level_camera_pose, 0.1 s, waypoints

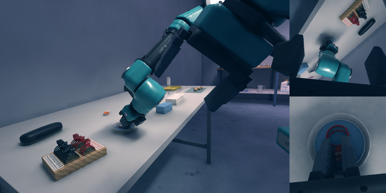R -91 218 598, -55 66 51, 68 1 73, 14. L 67 34 249, -58 75 31, -80 -59 -6, 93. Camera 253, -1 20 98, 100 7 0
R477555400445566551568501573014 L517509312442575531420441494093

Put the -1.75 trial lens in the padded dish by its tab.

R477556400446568550568500573024
